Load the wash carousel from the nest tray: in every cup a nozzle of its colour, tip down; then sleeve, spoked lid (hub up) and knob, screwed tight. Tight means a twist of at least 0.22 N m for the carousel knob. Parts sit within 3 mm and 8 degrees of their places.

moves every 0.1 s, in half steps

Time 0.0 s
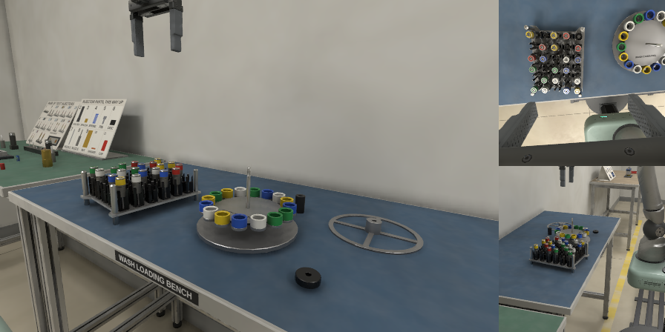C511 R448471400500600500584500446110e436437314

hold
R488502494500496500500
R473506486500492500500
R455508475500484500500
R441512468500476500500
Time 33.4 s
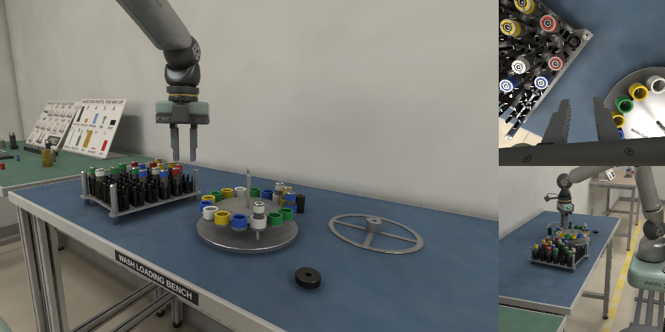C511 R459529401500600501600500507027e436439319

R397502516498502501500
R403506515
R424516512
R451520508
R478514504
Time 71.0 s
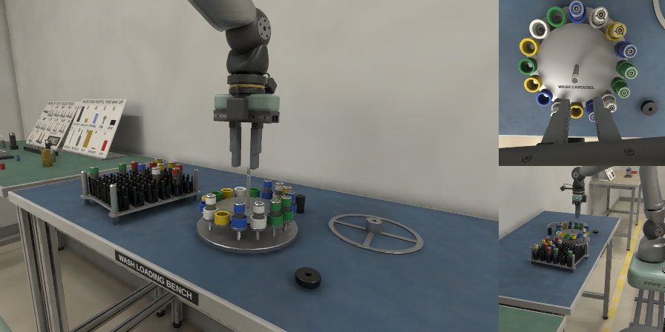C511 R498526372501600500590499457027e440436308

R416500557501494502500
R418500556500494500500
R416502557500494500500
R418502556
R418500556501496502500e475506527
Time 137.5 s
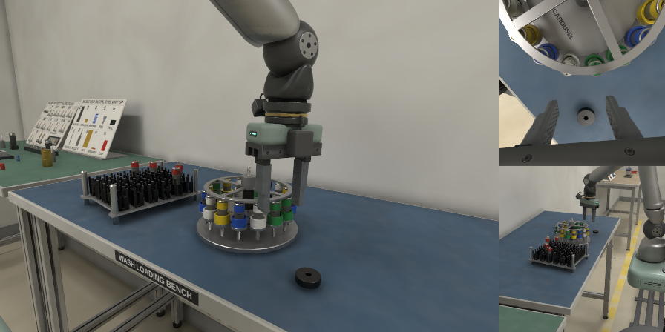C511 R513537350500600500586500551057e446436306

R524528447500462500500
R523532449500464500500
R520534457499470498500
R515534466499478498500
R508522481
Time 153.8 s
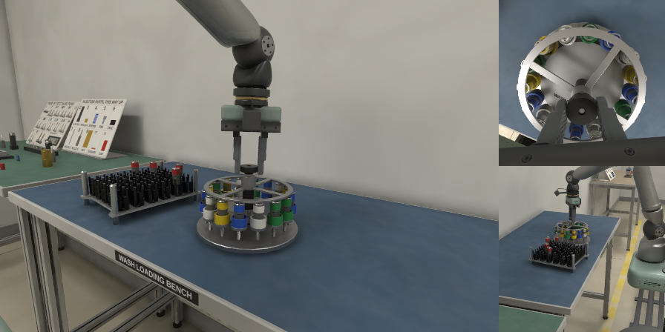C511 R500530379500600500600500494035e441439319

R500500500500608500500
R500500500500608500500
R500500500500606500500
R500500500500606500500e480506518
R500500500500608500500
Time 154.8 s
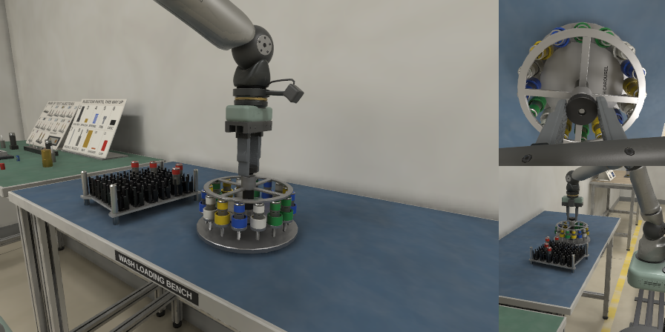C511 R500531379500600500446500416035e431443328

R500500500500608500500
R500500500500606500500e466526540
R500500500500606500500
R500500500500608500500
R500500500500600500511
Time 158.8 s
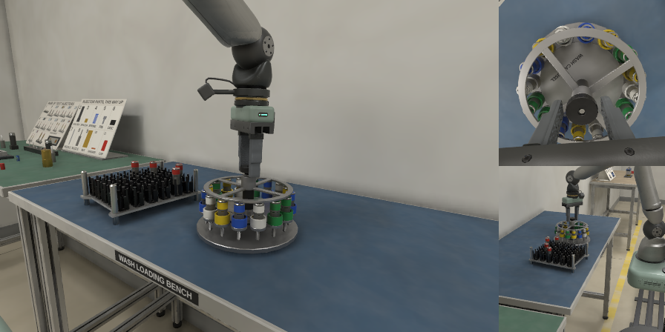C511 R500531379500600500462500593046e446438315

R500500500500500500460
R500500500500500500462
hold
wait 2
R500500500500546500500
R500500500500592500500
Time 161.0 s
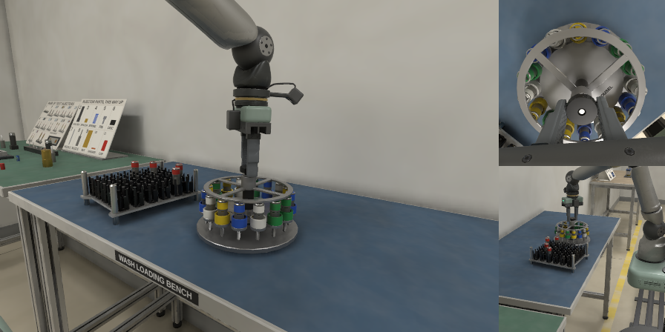C511 R500531379500600500515500401035e436440323

R500500500500606500500
R500500500500606500500e474510524
R500500500500608500500
R500500500500608500500
R500500500500608500500
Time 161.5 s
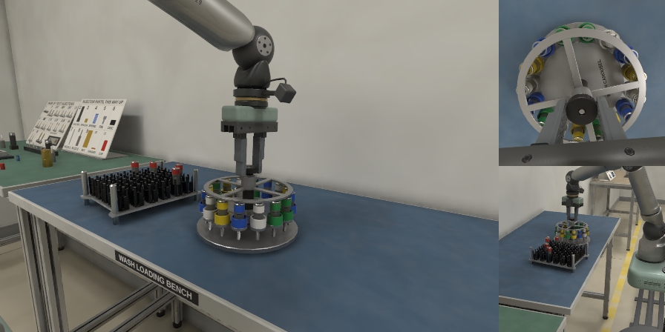C511 R500531379500600500422500437035e430443330

R500500500500606500500e465524539
R500500500500606500500
R500500500500608500500
R500500500500600500510
R500500500499560498500
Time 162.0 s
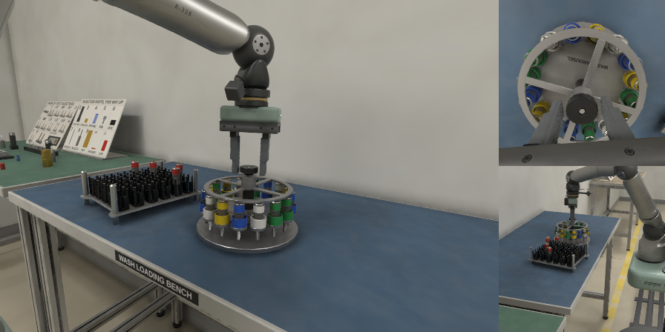C511 R500531379500600500404500528045e421451341

R500502500498520501500
hold
R500502500500498500500
hold
hold
hold
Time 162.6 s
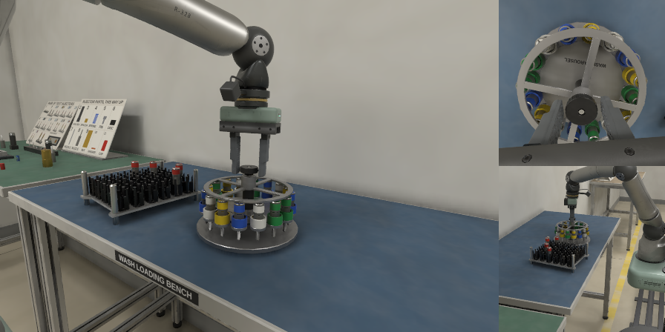C511 R500531379500600500405500531045e420452342

R500500500500454500500
R500500500500408500500
R501498497500394500500
R500498500500394500500e530474461
R500500500500394500500
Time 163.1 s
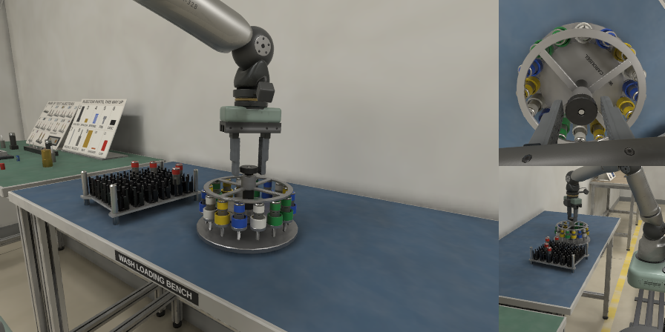C511 R500531379500600500410500456045e427445333

R500500500500392500500
R500500500500392500500
R500500500500394500500
R500500500500394500500e521490479
R500498500500394500500
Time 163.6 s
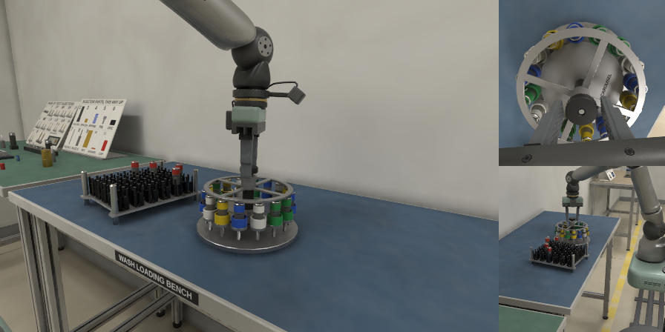C511 R500531379500600500492500400045e435441325

R500500500500394500500
R502500499500392500500
R500500500500392500500
R500500500500394500500
R500500500500394500500e510498493
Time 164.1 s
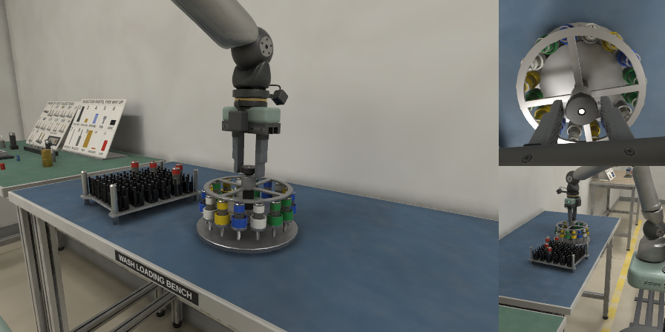C511 R500531379500600500576500435045e440439319

R500500500500392500500
R500500500500392500500
R500500500500394500500
R498500501500394500500
R500500500500394500500
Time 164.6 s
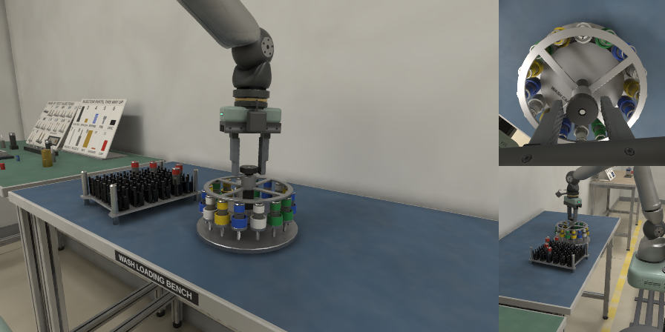C511 R499531379500600500591500542045e443438317

R502500499500394500500
R500500500500392500500
R500500500500392500500
R500500500500392500500e501500497
R500500500500392500500
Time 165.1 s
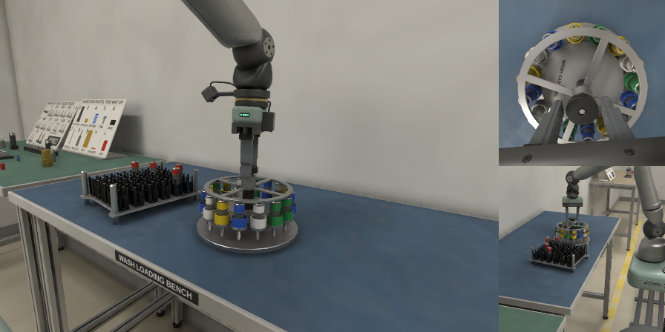C511 R500531379500600500509500600045e445438316

R498500501500400500500
R502500499500440500500
hold
R498500501502498499500
R500500500502500499460
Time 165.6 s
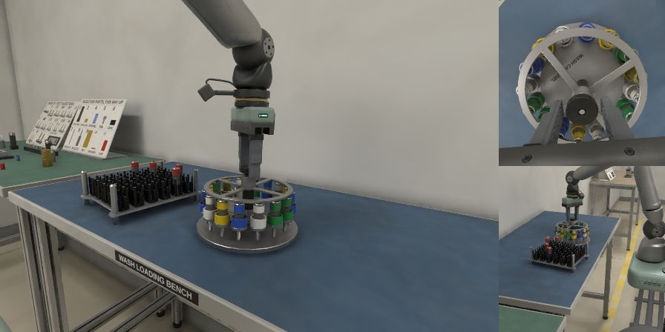C511 R500531379500600500462500593045e446438315

R500498500500500500460
R500500500500500500460
hold
hold
hold
R500500500500546500500
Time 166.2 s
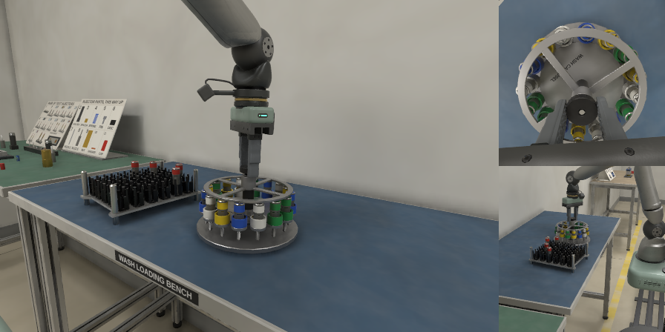C511 R499531379500600500462500593035e446438315

R500500500500594500500
R500500500500608500500
R500500500500606500500
R500500500500606500500
R500500500500608500500e488502512
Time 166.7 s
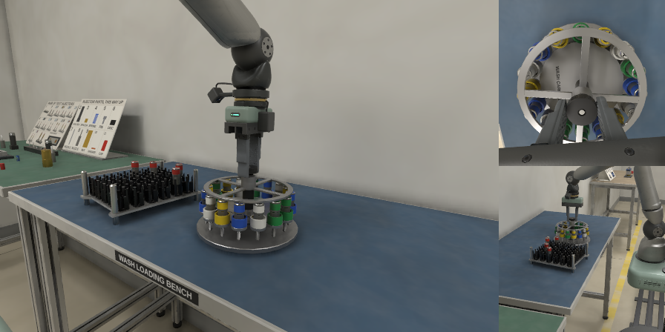C511 R500531379500600500555500583035e445438316

R500500500500608500500
R500500500500606500500
R500500500500608500500
R499500498500608500500
R499500498500606500500e485504511
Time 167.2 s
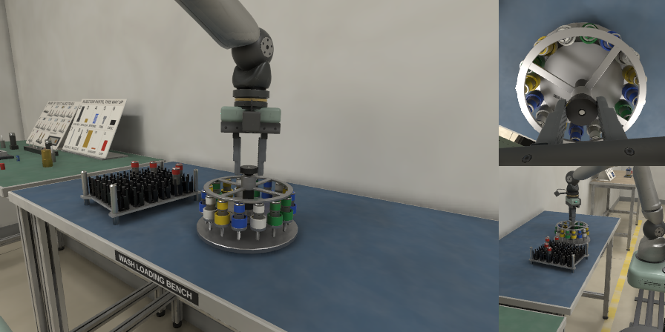C511 R500531379500600500600500494035e442439318

R499500498500608500500
R499500498500608500500
R499500498500608500500
R499500498500606500500
R499500498500606500500e480506518
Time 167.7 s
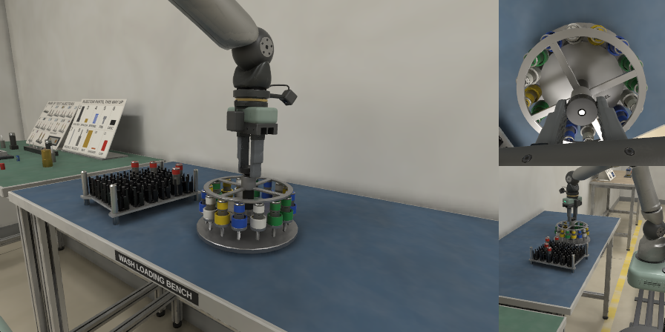C511 R500531379500600500545500411035e438440322

R499500498500608500500
R499500498500608500500
R500500500500608500500
R498500501500608500500e473512526
R498500501500606500500
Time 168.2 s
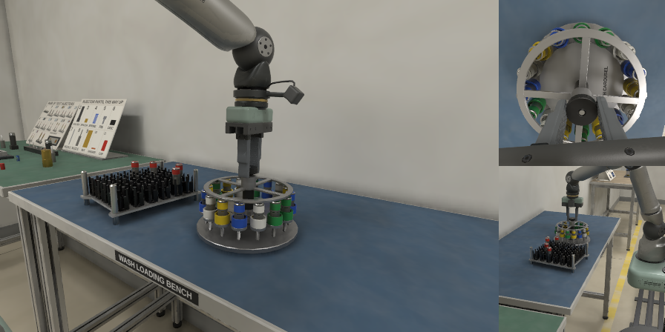C511 R500531379500600500445500416035e432442328

R498500501500606500500
R500500500500608500500e465524539
R500500500500608500500
R500500500500606500500
R500500500500598500510
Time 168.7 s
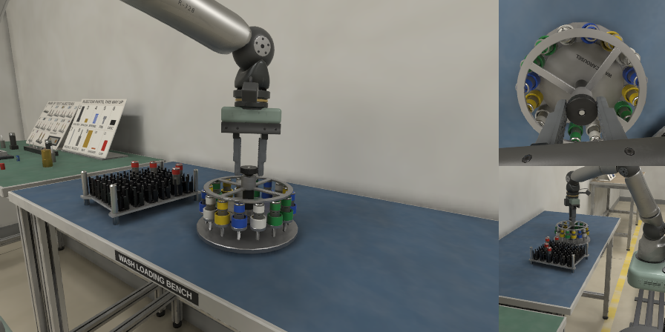C511 R500531379500600500400500504035e423449338

R500500500499562498500
hold
hold
hold
hold
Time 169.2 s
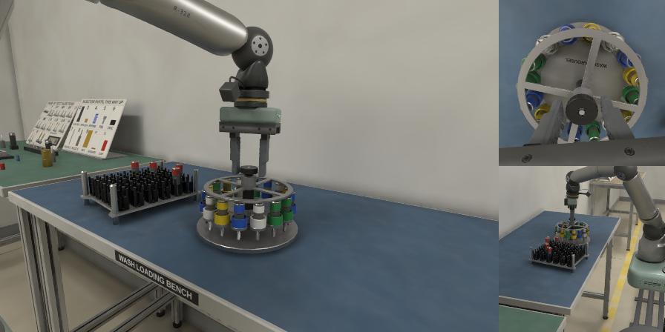C511 R500531379501600500405501531045e420451341

R500500500500454500500
R500500500498408501500
R502500499500394500500
R501500502500392500500
R500500500500392500500e531480468
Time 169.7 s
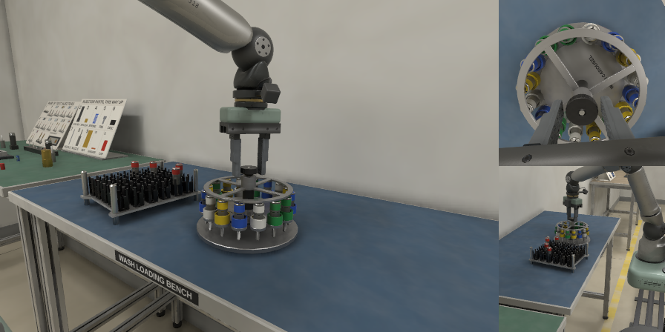C511 R500531379500600500415500447045e427445332

R500500500500394500500
R498500501500394500500
R500498500500394500500
R500500500500394500500
R500500500500392500500
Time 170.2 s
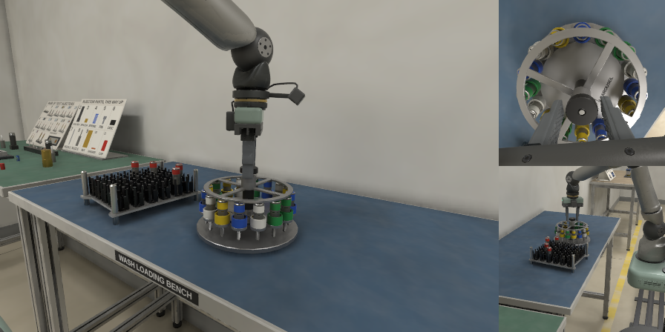C511 R500531379501600500503500400045e435441324

R500500500498392501500e516494488
R500500500498394501500
R500500500500394500500
R500498500500394500500
R500500500500394500500
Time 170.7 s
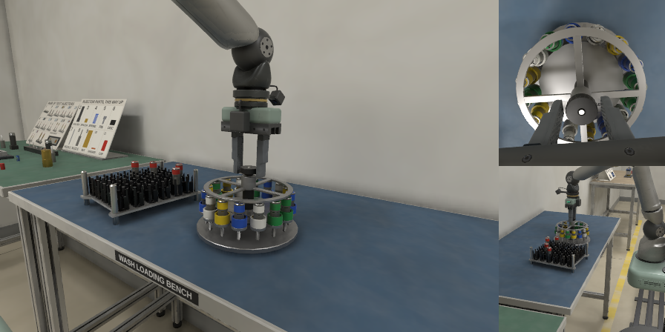C511 R500531379500600500587500452045e440439320

R500500500500392500500
R499500498500392500500e506500495
R498500501500392500500
R498500501500394500500
R502500499500394500500
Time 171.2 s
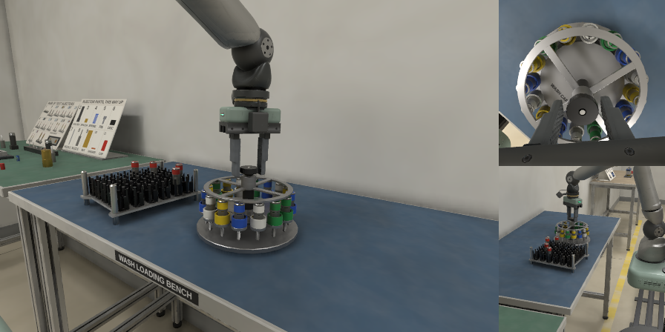C511 R499531379500600500591500542045e443439317

R500500500500392500500
R501500502500392500500
R500500500500394500500
R500500500500394500500
R500500500500392500500
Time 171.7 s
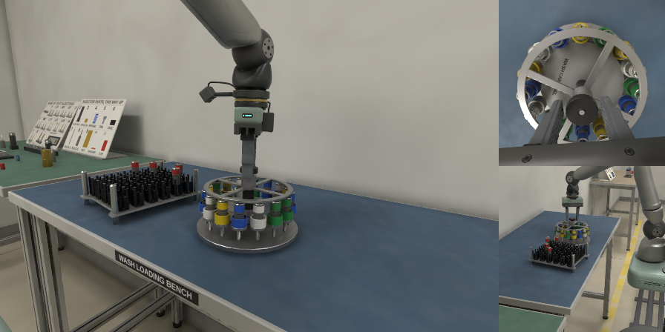C511 R500531379500600500499500600045e446438315

R500500500500400500500
R500500500500440500500
R500500500500480500500
hold
R500500500500500500460
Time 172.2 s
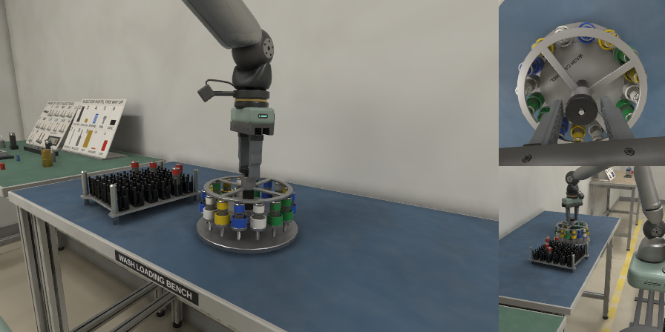C511 R500531379500600500462500593043e447438315

R500500500500500500460
R500500500500502500465
hold
hold
hold
R500500500502542499500e491500504
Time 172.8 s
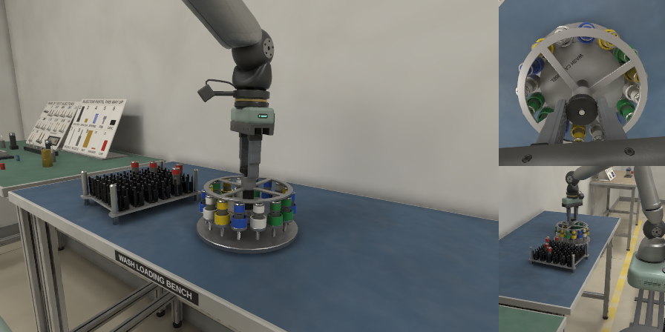C511 R500531379500600499463500593035e447438315

R500500500502586499500
R500500500500600500500
R500500500500600500500
R500500500500600500500
R500500500500598500500
